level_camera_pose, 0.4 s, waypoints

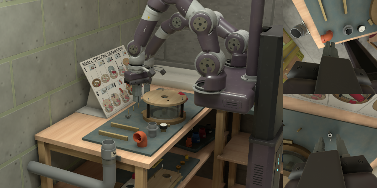R 31 817 2288, -1 100 0, 10 0 99, 36. L -20 660 1789, 0 100 0, 84 0 55, 2. Base. Camera 876, 0 34 94, 100 0 0
R508704822499600500510500599036 L495665697500600500584500555002 B500500500

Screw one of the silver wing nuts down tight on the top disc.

R508705822499600500510500599024 L495665697500600500584500555006
